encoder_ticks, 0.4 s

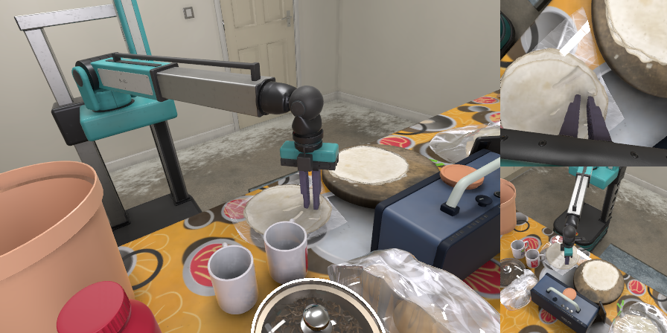R joints -24 87 339 0 -86 -103, 836 357 766, 2 1 -100, 80 61 2, 14. Torso joints 552. Camera 1330 -21 1246, -79 35 -50, 47 87 -12
1771,3042,339,2052,1068,877,14,552

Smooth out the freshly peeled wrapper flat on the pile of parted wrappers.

1771,3032,343,2051,1078,877,19,551
